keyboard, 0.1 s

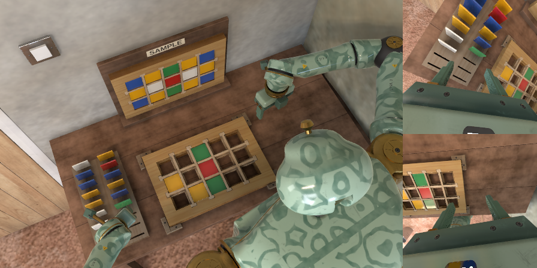R 195 1159 624, -1 100 0, 84 1 54, 72. L -280 1252 293, -14 89 43, 72 -20 66, 72. Base. Camera 1384, -2 91 42, 100 2 0

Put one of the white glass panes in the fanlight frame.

L> a18 f11 s8 i2 e5 j5
